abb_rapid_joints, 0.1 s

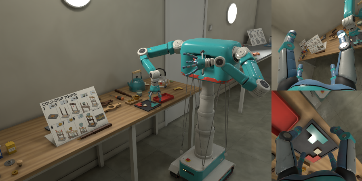R joints 53 66 -80 120 -114 70 -112, 341 -293 75, -1 -2 -100, 100 0 -1, 104, tips 0 -57 123, 54 0 124, 0 60 123, -56 0 123. L joints 41 46 -24 132 -115 43 -79, 425 61 446, 43 -89 -13, -90 -43 -1, 126, tips 0 73 123, 73 0 123, 0 -73 123, -73 0 123. Torso joints 501. Base. Camera 1723 941 864, -64 -68 -36, -72 70 -4
T_ROB_R: MoveAbsJ [52.7,66.3,-80.2,119.7,-114.4,70.3,-111.6], vmax, fine, tool0;
T_ROB_R: g_MoveTo 103.6;
T_ROB_R: Set_thumb [0.0,-56.7,123.0];
T_ROB_R: Set_index [53.6,0.0,123.7];
T_ROB_R: Set_middle [0.0,60.2,123.2];
T_ROB_R: Set_ring [-56.5,0.0,122.8];
T_ROB_L: MoveAbsJ [40.5,46.3,-23.9,132.0,-114.6,42.9,-79.5], vmax, fine, tool0;
T_ROB_L: g_MoveTo 126.1;
T_ROB_L: Set_thumb [0.0,72.7,123.1];
T_ROB_L: Set_index [72.8,0.0,123.1];
T_ROB_L: Set_middle [0.0,-72.8,123.1];
T_ROB_L: Set_ring [-72.8,0.0,123.1];
Set_torso [501.4];
Set_base [0.0,0.0,0.0];

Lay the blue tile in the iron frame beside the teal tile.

T_ROB_R: MoveAbsJ [54.2,67.7,-79.1,121.5,-112.1,71.8,-111.6], vmax, fine, tool0;
T_ROB_R: g_MoveTo 99.0;
T_ROB_R: Set_thumb [0.0,-56.5,123.0];
T_ROB_R: Set_index [56.4,0.0,123.4];
T_ROB_R: Set_middle [0.0,56.6,123.3];
T_ROB_R: Set_ring [-56.1,0.0,122.8];
Set_base [-0.1,0.0,0.0];
